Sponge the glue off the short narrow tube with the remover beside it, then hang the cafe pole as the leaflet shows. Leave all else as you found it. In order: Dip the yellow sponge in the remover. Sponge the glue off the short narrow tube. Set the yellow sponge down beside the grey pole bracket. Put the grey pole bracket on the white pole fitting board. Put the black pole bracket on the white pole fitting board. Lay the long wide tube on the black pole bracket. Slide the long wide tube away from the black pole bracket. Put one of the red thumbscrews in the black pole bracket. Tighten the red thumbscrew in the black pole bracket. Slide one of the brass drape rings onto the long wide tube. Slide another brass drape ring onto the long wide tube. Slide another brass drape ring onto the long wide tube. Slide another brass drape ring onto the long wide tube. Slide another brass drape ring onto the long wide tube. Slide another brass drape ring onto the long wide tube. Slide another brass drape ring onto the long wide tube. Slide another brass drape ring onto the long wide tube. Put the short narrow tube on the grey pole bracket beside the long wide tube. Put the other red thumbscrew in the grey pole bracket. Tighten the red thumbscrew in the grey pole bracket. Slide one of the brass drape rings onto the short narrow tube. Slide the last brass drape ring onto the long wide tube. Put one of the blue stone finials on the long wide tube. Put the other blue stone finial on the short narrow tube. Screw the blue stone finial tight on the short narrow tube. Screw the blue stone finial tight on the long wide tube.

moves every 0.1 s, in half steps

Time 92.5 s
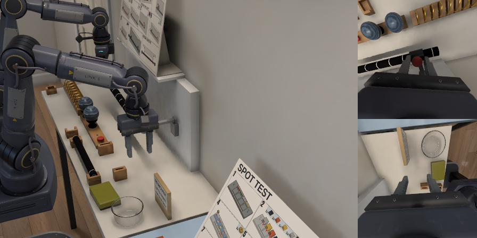C528 R463696565499600500408499461050e387618567 L419695719502600501487500599035e343620702

L497500499500400500500
L497498499499400498500
L497498499497398499500
L497498499497400499500
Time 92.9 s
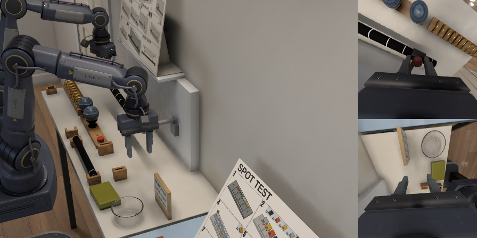C528 R463696565499600500408499461050e387618567 L418695719501600501423500564035e343619700

L498500501499400498500
L500500500499400498500
L499498498499400498480
L497498499499400498500
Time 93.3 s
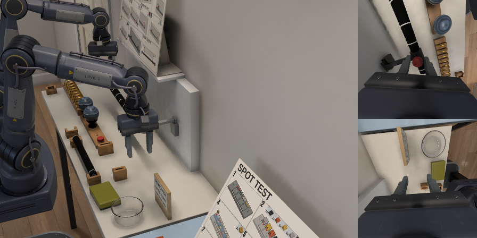C528 R463696565499600500408499461050e387618567 L419695719502600501400502495035e344619698

L496498500499416498500
L498500501500484500500
L497500499500562500500
L497500499500600500500
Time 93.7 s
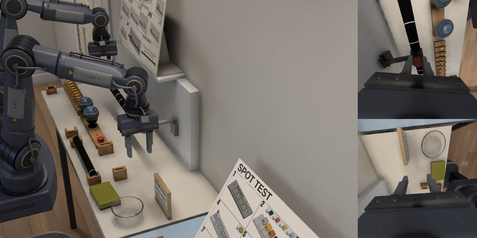C528 R463696565499600500408499461050e387618567 L419695719502600501400502500024e344619697

L498498501501604502500
L498498501501580502500
L498500501502552499500
L498500501502540499500
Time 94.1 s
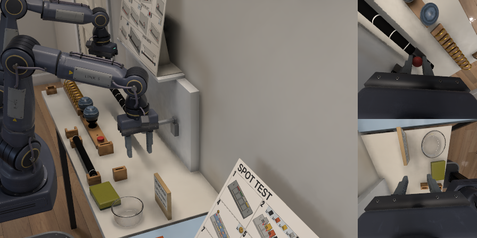C528 R463696565499600500408499461050e387618567 L418695719502600501414501551024e343619699

L498498501500538500500
L498498501500536500500
L498500501502540499500
L497500499502566499500
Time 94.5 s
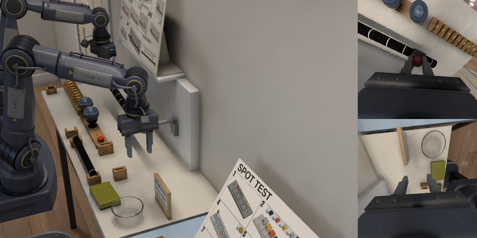C528 R463696565499600500408499461050e387618567 L418696719501600501434500575024e343619700

L498498501502592499500
L498498501502604499500
L498498501502610499500
L497500499502608499500
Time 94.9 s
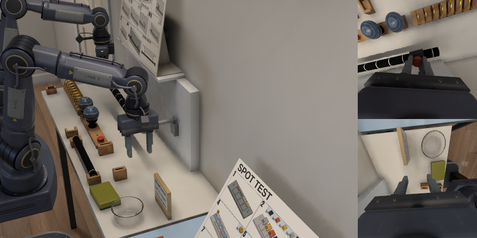C528 R463696565499600500408499461050e387618567 L418696719501600501505499600024e343620702

L497498499502608499500
L500498500502610499500
L499498498503610501500
L497498499502608499500
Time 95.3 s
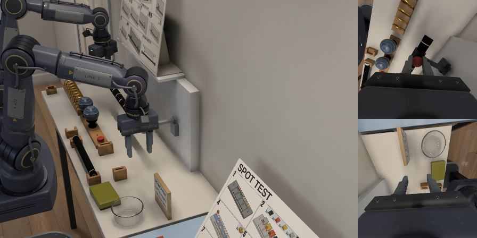C528 R463696565499600500408499461050e387618567 L418696719501600501575499566024e342621704

L498498501502608499500
L497498499502610499500
L497498499502608499514
L497498499502608499511
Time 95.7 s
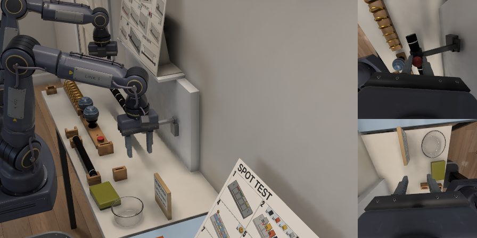C528 R463696565499600500408499461050e387618567 L418696719501600501600499491024e342621706

L497498499502596499500
L499498498501520497500
L500500500498440497500
L500500500498400497500
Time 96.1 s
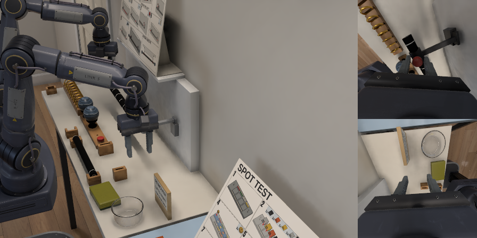C528 R463696565499600500408499461050e387618567 L419696719502600501599499485035e341621707

L498498501499392498500
L497498499497392499500e505496485
L497498499497390499500
L497500499499390498500
